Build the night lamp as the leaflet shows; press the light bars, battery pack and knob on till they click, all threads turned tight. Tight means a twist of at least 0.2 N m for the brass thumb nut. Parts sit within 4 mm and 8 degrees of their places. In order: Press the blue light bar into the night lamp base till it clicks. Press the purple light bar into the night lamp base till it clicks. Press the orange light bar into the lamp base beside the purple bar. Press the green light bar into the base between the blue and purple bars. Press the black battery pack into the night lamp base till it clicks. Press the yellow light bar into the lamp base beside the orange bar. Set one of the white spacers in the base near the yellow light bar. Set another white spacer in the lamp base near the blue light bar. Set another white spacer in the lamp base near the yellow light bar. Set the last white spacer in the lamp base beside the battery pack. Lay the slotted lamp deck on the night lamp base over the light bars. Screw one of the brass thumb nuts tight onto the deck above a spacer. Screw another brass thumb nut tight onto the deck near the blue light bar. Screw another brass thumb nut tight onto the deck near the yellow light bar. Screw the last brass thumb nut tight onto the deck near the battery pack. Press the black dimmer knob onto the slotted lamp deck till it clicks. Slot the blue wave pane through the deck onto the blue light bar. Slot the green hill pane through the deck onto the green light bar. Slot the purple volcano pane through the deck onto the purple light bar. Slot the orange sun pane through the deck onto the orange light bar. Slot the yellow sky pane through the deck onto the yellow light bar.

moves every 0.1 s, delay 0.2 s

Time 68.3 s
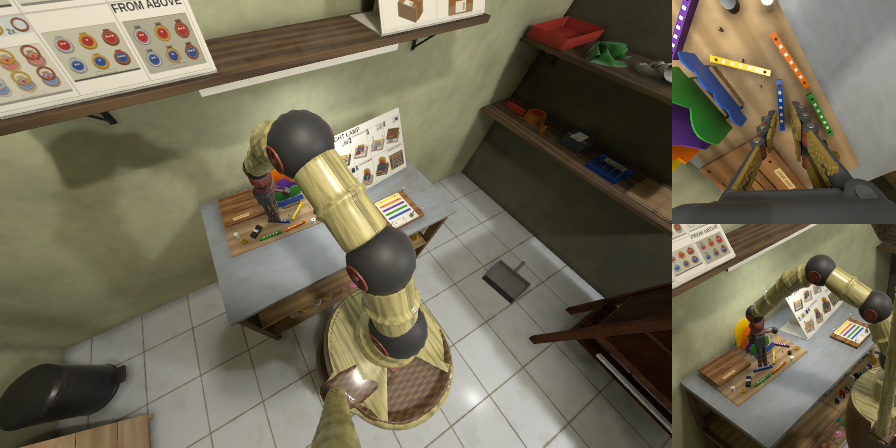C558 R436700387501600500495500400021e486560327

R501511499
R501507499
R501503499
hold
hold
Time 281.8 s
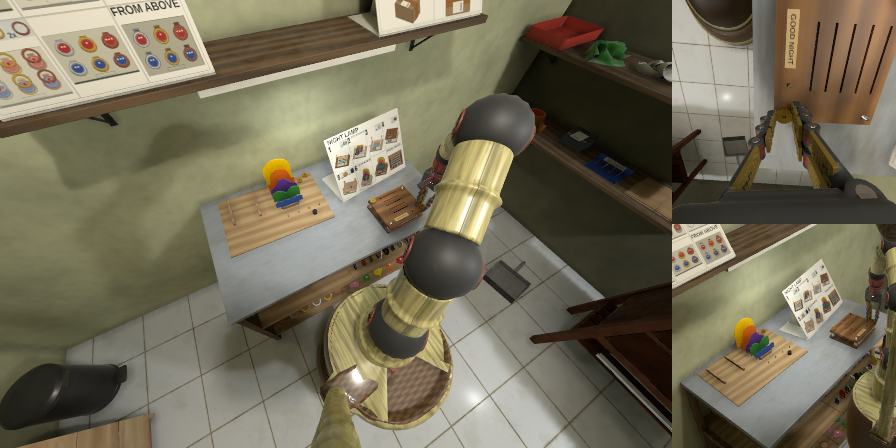C558 R594696400500600499452501588024e562556331

R501499503502559500500
R502499502502559500500
R502499501502559500500
R502499501501559499500
R502499500501560499500
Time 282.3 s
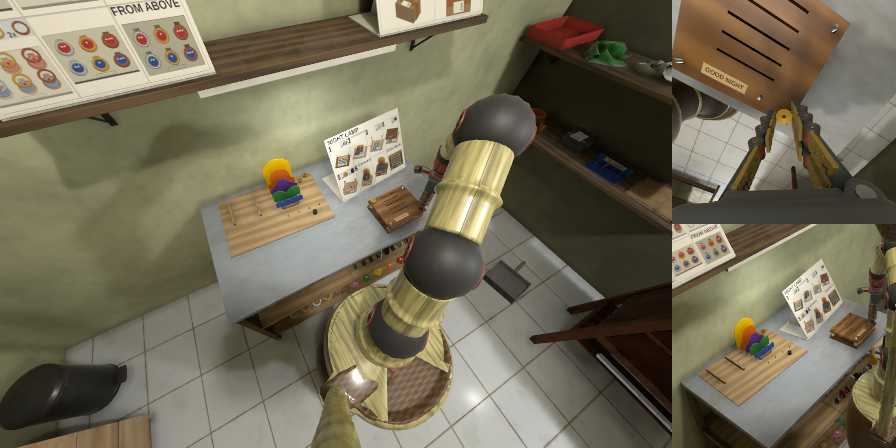C558 R595696400499600499558501582024e563556331

R501499500501560499500
R501499499501555499510
R501499499501534499509
R501499499501512499500
hold
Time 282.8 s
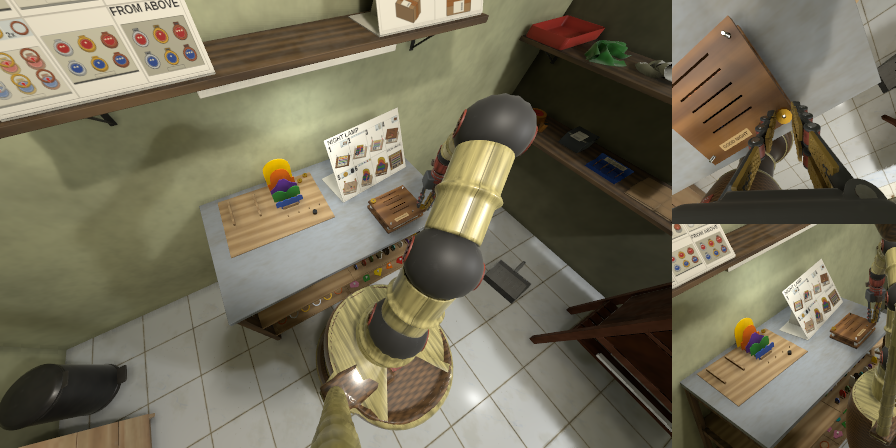C558 R595696400499600499600501491024e563556330

hold
R499498499500500500500
hold
hold
hold
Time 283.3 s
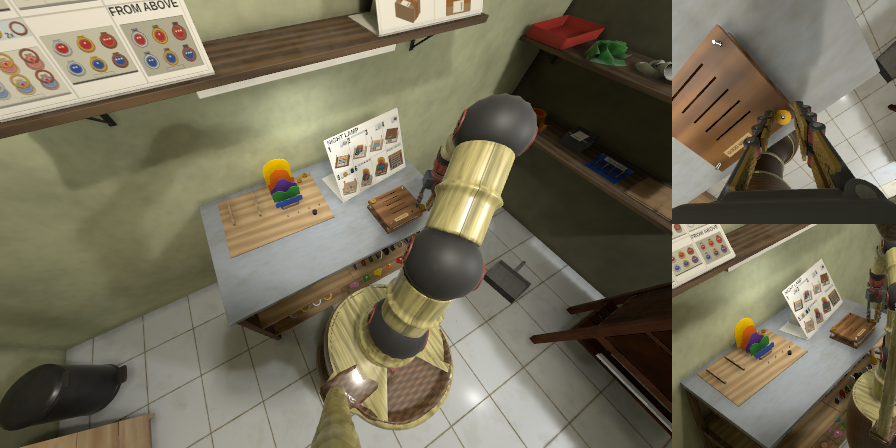C558 R595696400500600500599500486033e562556330

R499498499500475500500
R499498499500450500500
R499498499500441500500
R499498499501440500500
R499498499501440500500
R500498498500441499500
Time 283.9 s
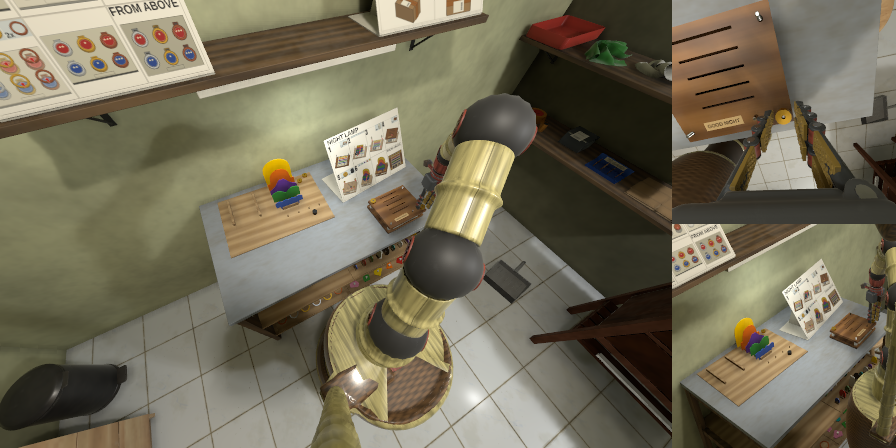C558 R595696400500600500585500553033e562556330

R500498498500441499500
R499499499500440500500
R500499499500440500500
R500498499500441500500
R500498499500441499500
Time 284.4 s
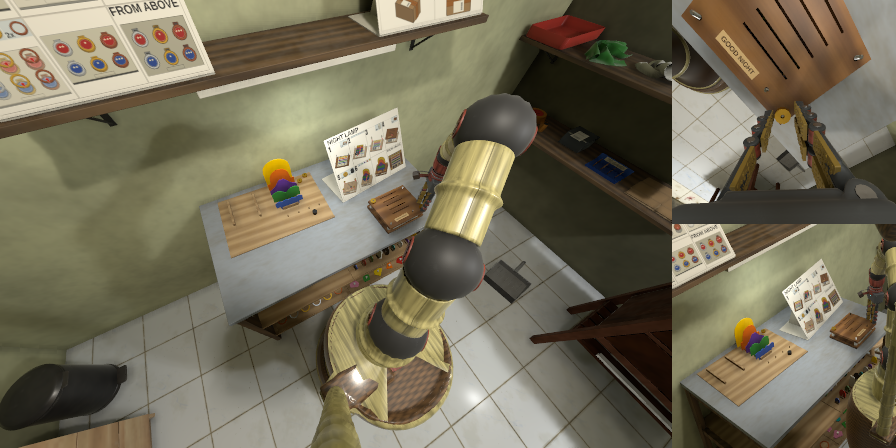C558 R594696400500600500488500599033e562556330

R500498498500440499500
R499498498500440500500
R499498499500441500500
R500498499500441499500
R500498499500440499500
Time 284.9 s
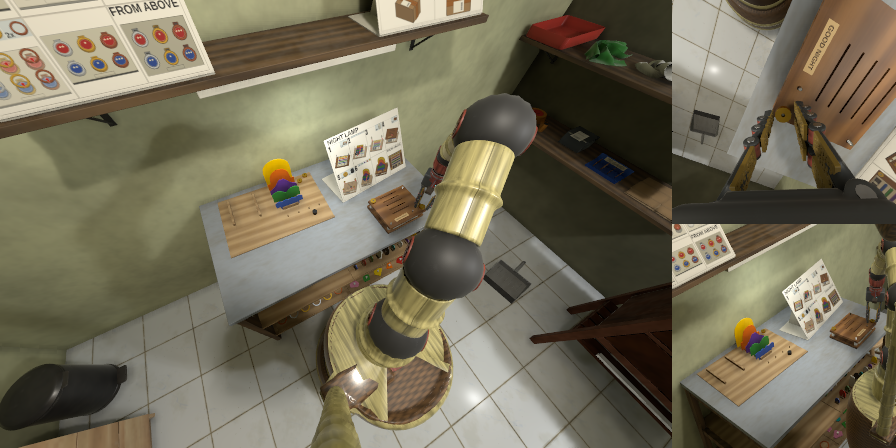C558 R595696400500600500410500543033e562556329

R500498499500440500500
R500498499500441500500
R500499499500441500500
R499499499500440499500
R499498498500440499500
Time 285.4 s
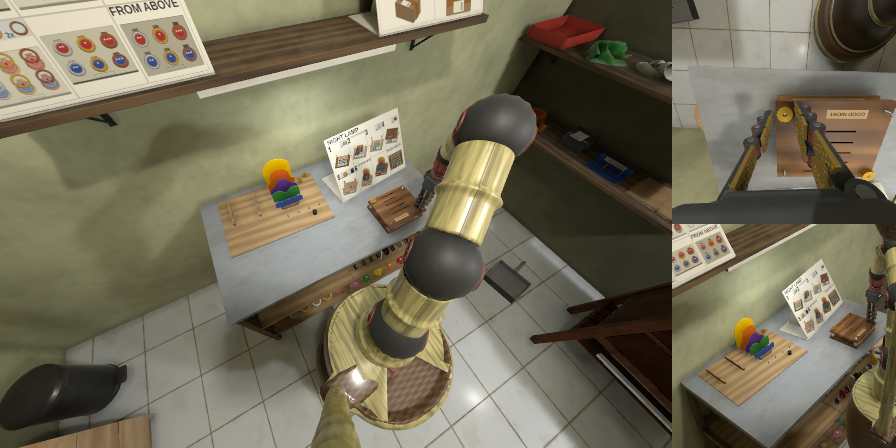C558 R595696400500600500422500437033e562556330

R499498498500441500500
R500498499500441500500
R500498499500444500489
R500498499501465500500
R499498499501488500500
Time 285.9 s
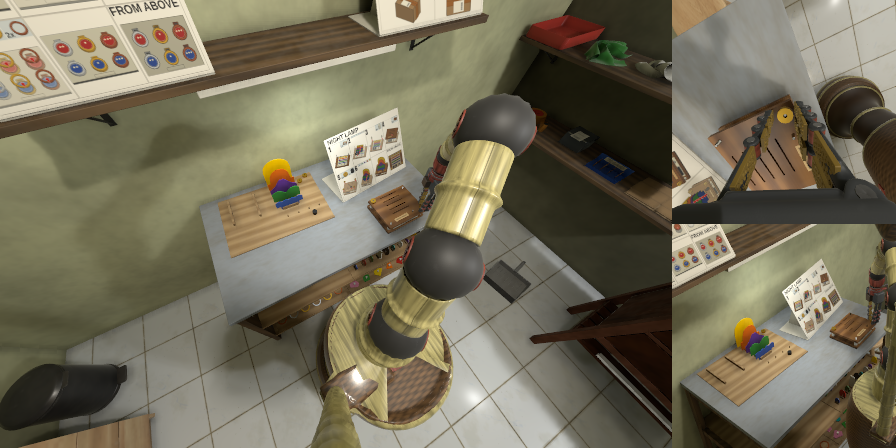C558 R595696400500600500523500403033e562556330

hold
hold
hold
R499498500500500500500
hold
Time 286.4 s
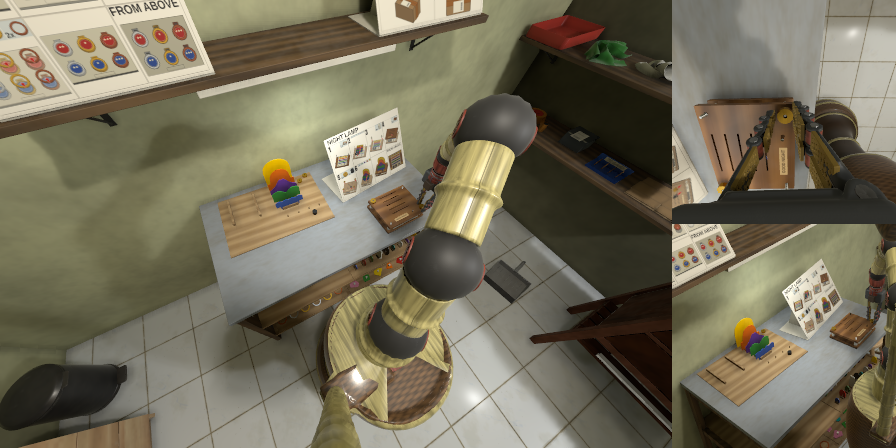C558 R595696400500600500552500414025e562556330

R499498500500504500500
R499498500501525500500
R499498500501548500500
R499498500501558500500
R499498500501560501500
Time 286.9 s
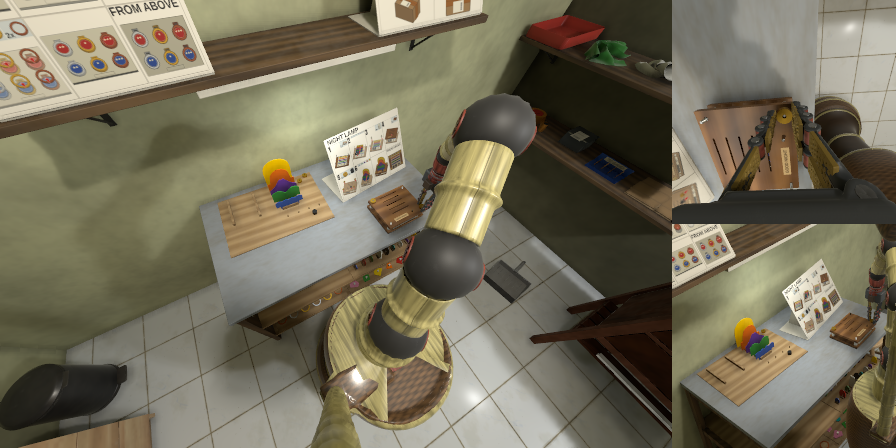C558 R594696400500600500538500408024e562556330

R499498500501561501500
R499498501500561501500
R499498501500561500500
R499498501501561500500
R499498501501560500500
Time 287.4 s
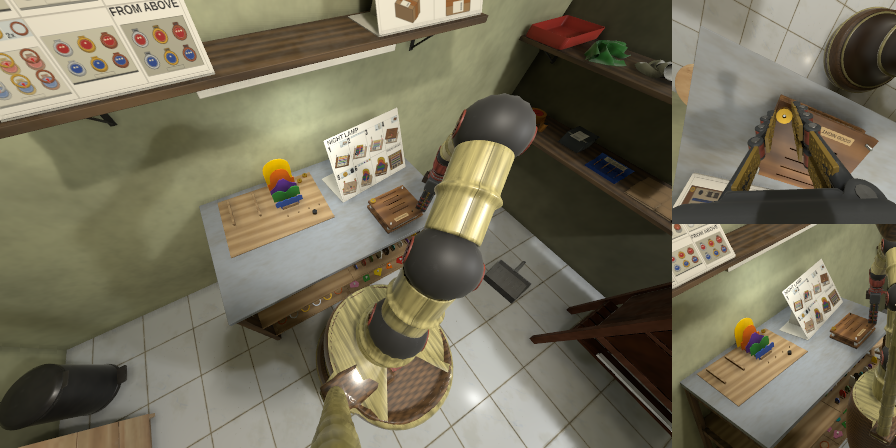C558 R595696400500600499427499432024e562556330

R499498501501560501500
R499498501501561501500
R499498500501561500500
R499498500501561500500
R499498501501560500500
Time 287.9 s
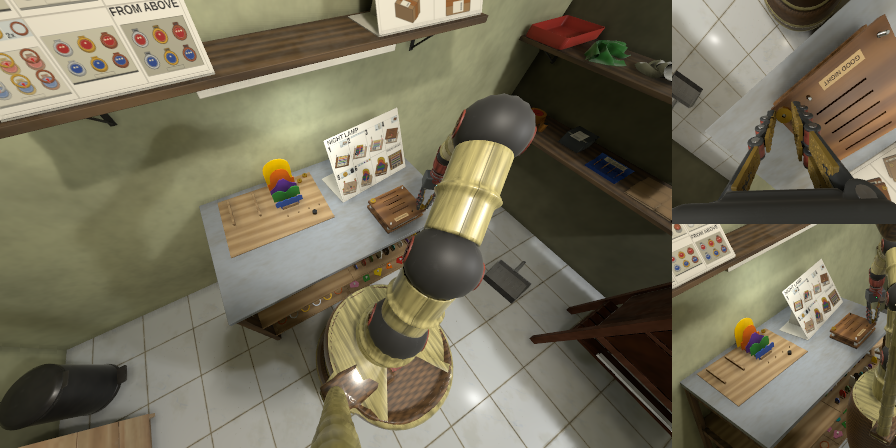C558 R595696400500600499403500526024e562556330

R499498501501560500500
R499498501502561500500
R499498501502561500500
R499498501501560501500
R499498501501560501500
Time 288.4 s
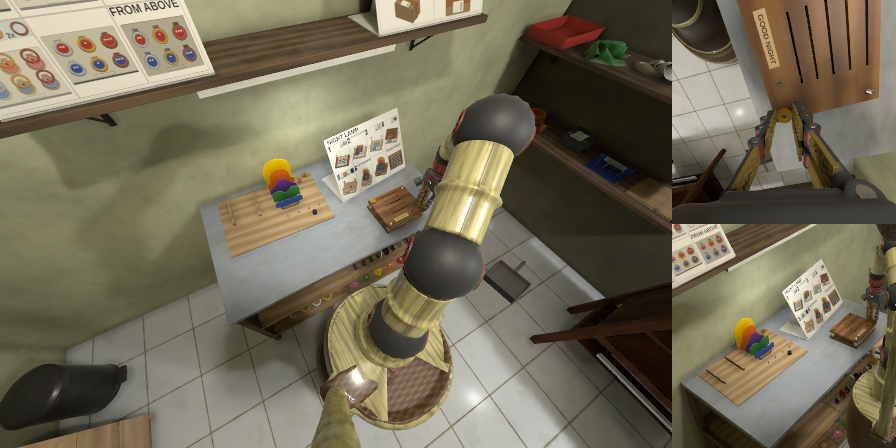C558 R595697400501600499493501600024e562556330

R499498501501561500500
R499498501501561500500
R499498501501557500500
R500498501501536500500
Re501498503
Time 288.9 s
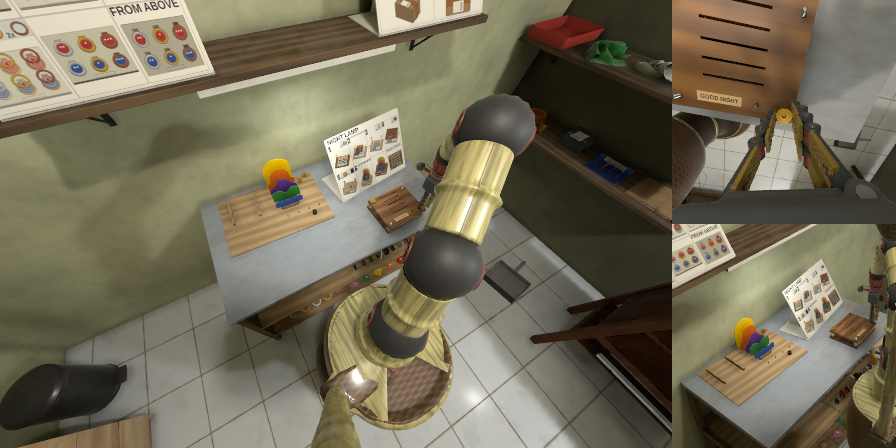C558 R594697400500600499587501550024e562556330

hold
R500498501501501500500
hold
hold
R500498501501500500508
hold
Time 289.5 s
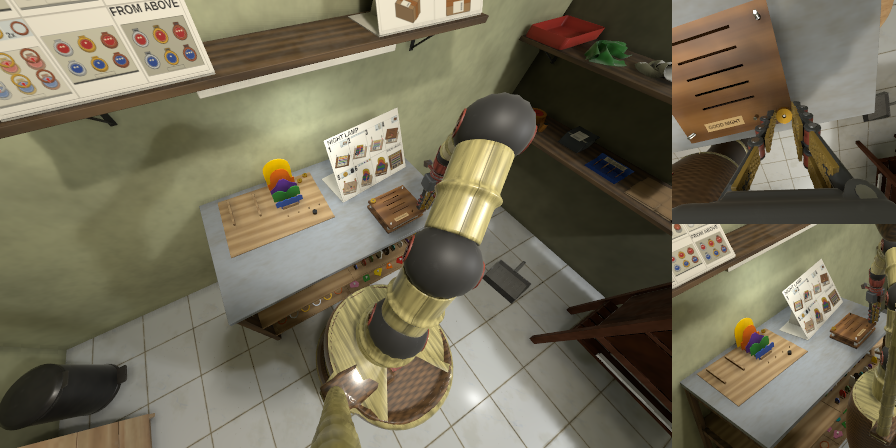C558 R595697400500600499595500531024e562556331

hold
hold
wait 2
R499497498501496500500
R499498498501475500500
R500498499500453500500
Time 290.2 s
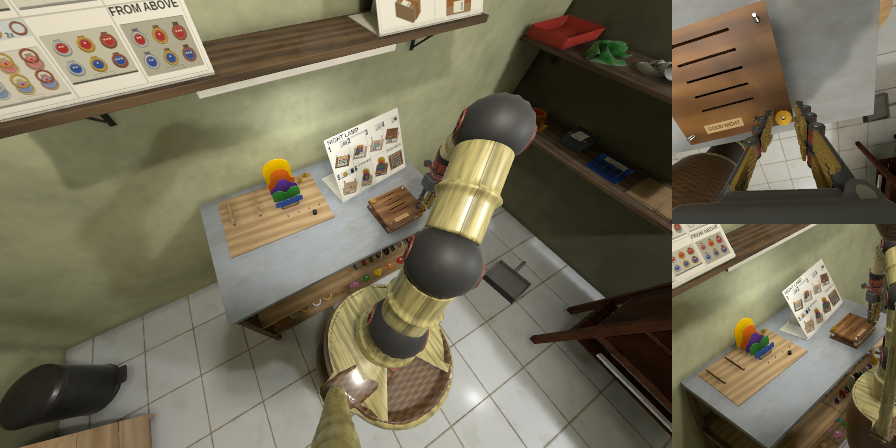C558 R595697400500600500595500531032e562556330

R500498499500443499500
R500498499500441499500
R499498498500440500500
R499498499500440500500
R500498499500440500500
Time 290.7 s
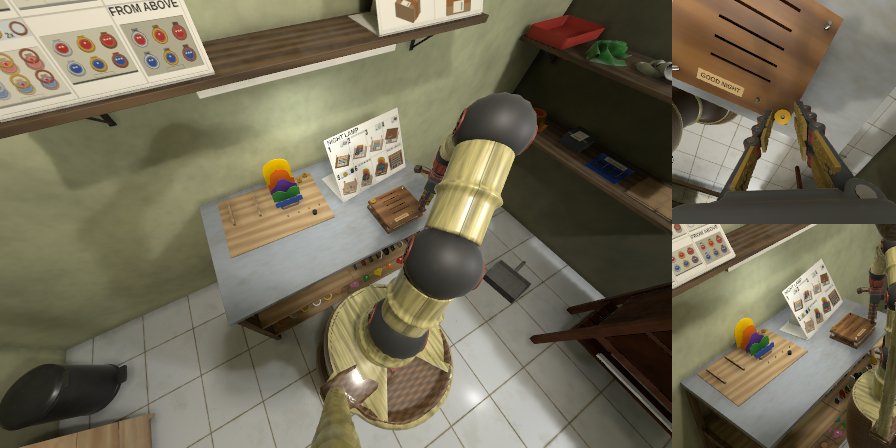C558 R595697400500600500543500590032e562555330

R500499499500440499500
R500499499500441499500
R499498498500441500500
R500498498500440500500
R500498499500440499500
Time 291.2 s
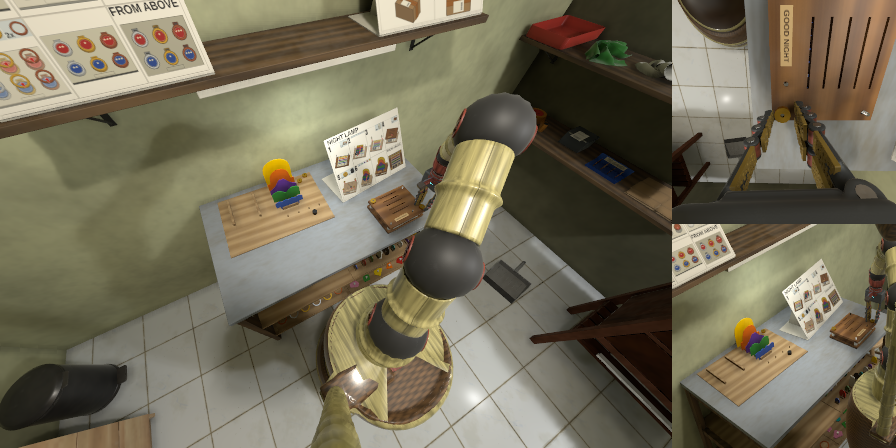C558 R595697400500600500437500578032e562556330

R500498499500441499500
R499498499500441500500
R500498499500440500500
R500498499500440499500
R500498498500441499500
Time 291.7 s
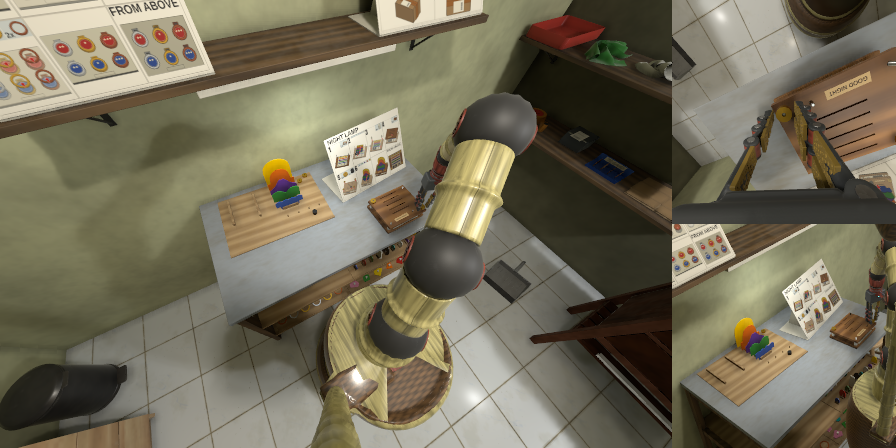C558 R595697400500600500403500477032e562556330

R499498498500441500500
R499498499500440500500
R500499499500440500500
R500499499500441499500
R500498499500445499489
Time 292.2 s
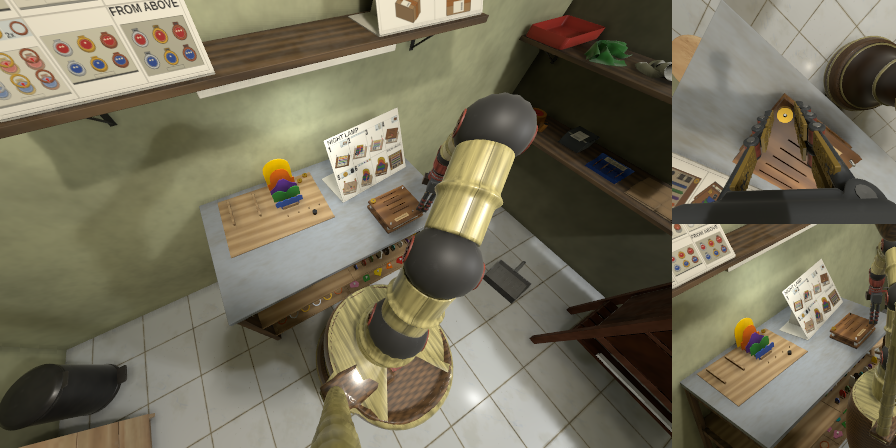C558 R595696400500600500490500401032e562556330

R499497499500465500500
R499498498
hold
R500498499501500500500
R500498499
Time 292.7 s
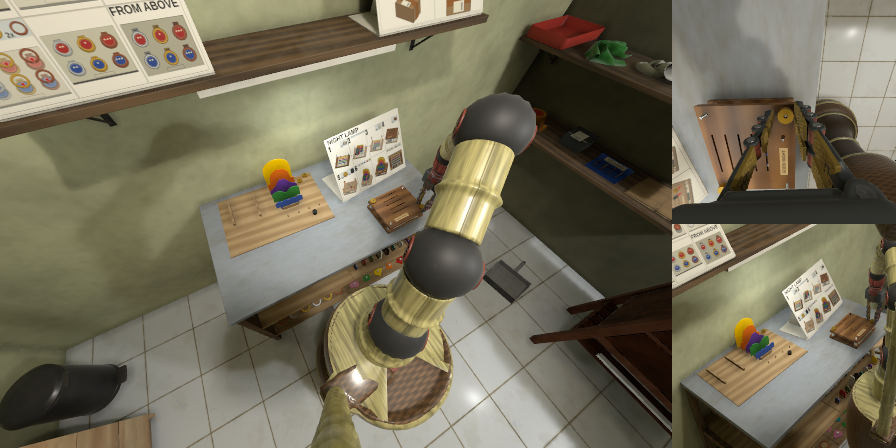C558 R595696400500600500551500414032e562556330

R499498500500504500500
R499498500500525500500
R499498500500547500500
R499498500501558500500
R499498500501561500500
